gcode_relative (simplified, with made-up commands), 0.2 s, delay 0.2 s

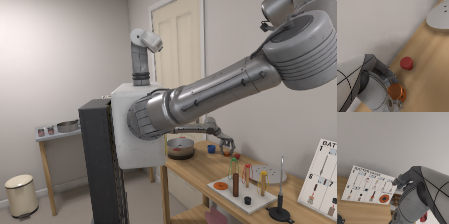R 569 -178 571, 0 0 -100, 100 0 0, 104, tips 9 -10 133, 25 112 135, 7 113 135, -11 113 131. L 565 537 23, 0 0 -100, -100 0 0, 32, tips 14 -24 134, 26 -73 136, 7 -73 135, -11 -45 62. Base. Camera 87 -857 643, 7 97 -22, 99 -8 -5

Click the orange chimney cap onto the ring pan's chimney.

T2 G91 G1 X-2.2 Y0.8 Z24.3 A-0.1 B0.6 C1.0 S17.6
T2 M100 (thumb) 0.0 -1.9 -0.9
T2 M100 (index) -0.1 0.5 -1.1
T2 M100 (middle) -0.6 0.4 -1.0
T2 M100 (ring) 0.0 -1.6 -0.2
